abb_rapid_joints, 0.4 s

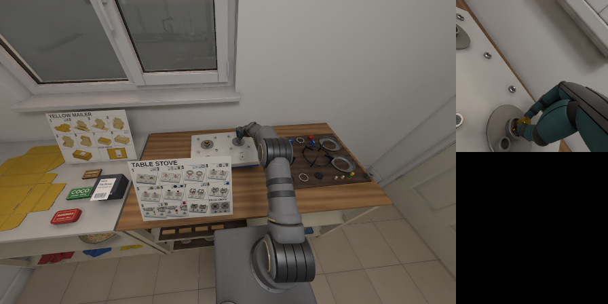R joints 4 59 1 65 47 17 -60, 703 15 95, 15 4 -99, 96 25 16, 3, tips 14 28 104, 14 51 105, 6 38 53. Torso joints 584. Base. Head -6 49. Camera 18 151 753, 66 -7 -75, -10 -100 0
MoveAbsJ [4.3,59.0,1.4,65.3,47.3,16.6,-59.6], vmax, fine, tool0;
g_MoveTo 3.3;
Set_thumb [14.3,28.2,104.2];
Set_index [13.7,50.7,105.3];
Set_middle [5.8,37.5,52.8];
Set_torso [583.6];
Set_base [0.0,0.0,0.0];
Set_head [-5.7,48.8];

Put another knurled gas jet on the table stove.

MoveAbsJ [4.0,58.2,0.8,65.5,47.1,17.1,-59.0], vmax, fine, tool0;
g_MoveTo 0.0;
Set_thumb [14.2,38.1,101.2];
Set_index [15.0,41.8,102.5];
Set_middle [5.8,37.5,52.7];
Set_base [0.0,0.2,0.0];
